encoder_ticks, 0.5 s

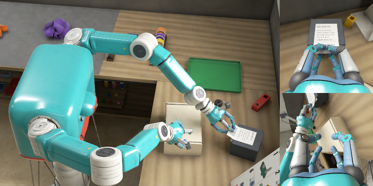R joints 104 59 -102 112 72 -23 -95, 524 -78 170, 46 58 -67, -85 7 -53, 39, tips 0 -27 123, 27 0 123, 0 26 123, -26 0 123. L joints 112 9 -148 56 -106 8 52, 723 38 90, 75 -23 -62, 20 -81 55, 11, tips 0 9 123, 11 0 124, 0 -15 123, -9 0 124. Torso joints 419. Base. Camera 487 -1188 1454, -8 72 -69, 99 11 -1
3233,2724,883,3325,2865,1788,968,39,0,-27,123,27,0,123,0,26,123,-26,0,123,3319,2152,366,2687,839,2135,2640,11,0,9,123,11,0,124,0,-15,123,-9,0,124,419,0,0,2048

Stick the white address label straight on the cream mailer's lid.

3231,2724,884,3326,2861,1788,971,40,0,-27,123,27,0,123,0,27,123,-27,0,123,3316,2182,436,2660,1060,2173,2353,2,0,9,123,7,0,123,0,-6,123,-7,0,123,420,0,0,2048
